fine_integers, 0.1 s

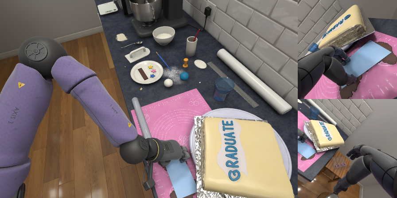R 414 11 225, 0 0 -100, 100 0 0, 83, tips 17 -11 104, 26 92 107, 7 92 107. L 476 255 20, 0 0 -100, -100 0 0, 41, tips 17 -12 106, 26 -69 106, 7 -69 106. Camera 411 131 566, 11 59 -80, 94 -32 -11
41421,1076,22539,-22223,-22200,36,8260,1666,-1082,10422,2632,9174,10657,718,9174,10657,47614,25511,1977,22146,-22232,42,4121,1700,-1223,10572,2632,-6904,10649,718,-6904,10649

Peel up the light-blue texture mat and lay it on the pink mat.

41407,1082,22550,-22225,-22204,14,8260,1666,-1081,10422,2632,9174,10657,718,9174,10657,47506,25482,1731,22112,-22199,-13,3023,1699,-1745,10581,2632,-6261,10668,718,-6261,10668
